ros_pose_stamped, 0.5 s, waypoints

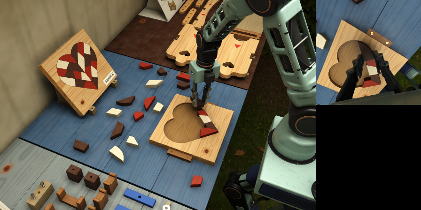R 375 -159 876, 0 0 -100, -70 -71 0, 31. Base. Camera 174 709 1735, 28 -64 -71, -91 -41 1
pose: {position: {x: 0.3750, y: -0.1591, z: 0.8764}, orientation: {x: -0.926, y: 0.378, z: 0.000, w: 0.002}}
gripper: {position: 0.0306}
base: {forward: 0.0000, left: 0.0000, turn_left: 0.000}

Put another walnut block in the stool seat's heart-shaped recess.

pose: {position: {x: 0.3751, y: -0.1592, z: 0.8674}, orientation: {x: -0.924, y: 0.383, z: 0.001, w: 0.002}}
gripper: {position: 0.0257}
base: {forward: -0.0002, left: -0.0001, turn_left: 0.000}
